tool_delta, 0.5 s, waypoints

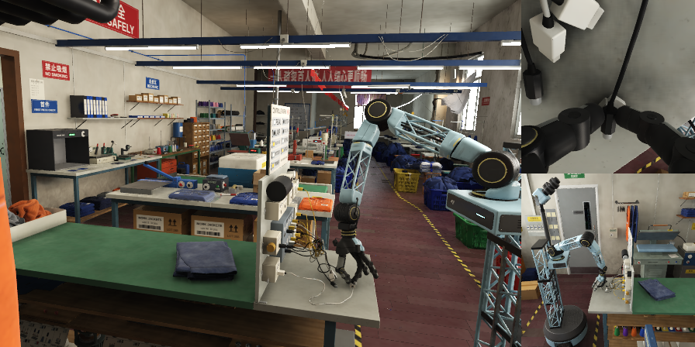R 402 668 1481, 10 99 -14, 91 -4 42, 9, tips 0 -16 174, 30 105 171, 0 16 176, -30 105 171. Base. Camera 702, 0 15 99, 100 -3 0

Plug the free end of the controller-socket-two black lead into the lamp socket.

R496501479500500500491t500518491i500494503m500472486r500492504 B500500500
